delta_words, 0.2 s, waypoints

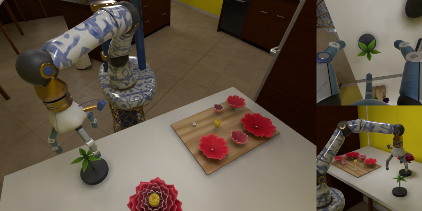R -240 428 298, 6 100 -5, -18 -4 -98, 126, tips 0 -69 147, 62 36 147, -62 36 147. Base. Camera 619, -2 69 73, 100 3 0

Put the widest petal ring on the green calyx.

R right 37 up 6 away 17 tipnear 2 ccw 1 tipright 3 close 15t500505500i491494500m510494500 B500500500
